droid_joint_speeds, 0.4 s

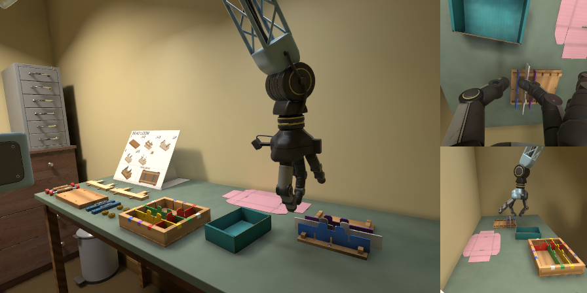R joints 37 42 1 107 5 26 -35, 606 -372 911, 9 0 -100, 99 -8 9, 16, tips 0 -20 176, 30 124 157, 0 19 178, -30 125 157. Torso joints 580. Base. Camera 47 -538 1122, 82 56 -13, 55 -83 -5

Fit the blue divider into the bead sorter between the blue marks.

[0.12, 0.19, 0.01, -0.32, -0.02, 0.14, -0.10, 0.90, 0.000, 0.000, 0.000, 0.000, 0.000, 0.000, 0.000, 0.000, 0.000, 0.000, 0.000, 0.000, 0.000, 0.000, 0.000, 0.000]
